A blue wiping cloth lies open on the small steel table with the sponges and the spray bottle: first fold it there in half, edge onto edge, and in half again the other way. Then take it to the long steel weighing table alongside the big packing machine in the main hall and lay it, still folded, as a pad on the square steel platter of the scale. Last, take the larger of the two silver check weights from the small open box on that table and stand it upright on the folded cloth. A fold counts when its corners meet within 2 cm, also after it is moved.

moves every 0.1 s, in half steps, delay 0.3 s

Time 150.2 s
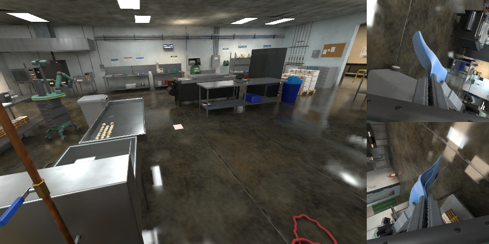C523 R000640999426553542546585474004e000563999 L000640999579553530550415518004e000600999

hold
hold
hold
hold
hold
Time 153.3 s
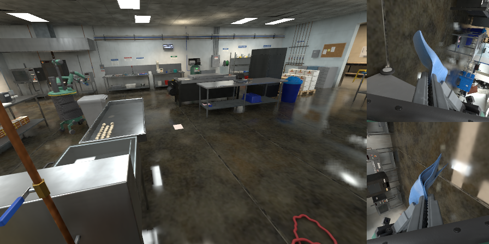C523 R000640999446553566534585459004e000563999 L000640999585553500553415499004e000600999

B573505461
B574504461
B575504460
B575505460
B575505460
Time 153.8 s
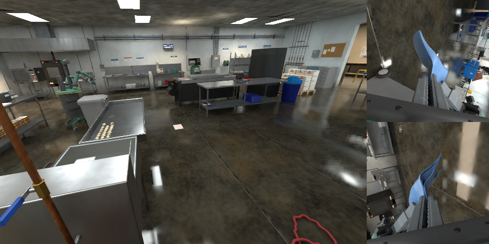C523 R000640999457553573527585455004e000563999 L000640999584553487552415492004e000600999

B575504460
B575504460
B574505460
B573505460
B573504461
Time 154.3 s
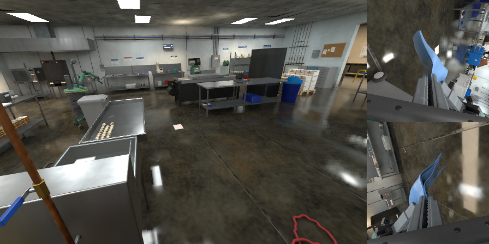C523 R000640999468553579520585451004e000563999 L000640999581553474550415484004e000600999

B572504461
B571505462
B569505463
B568504464
B566504464
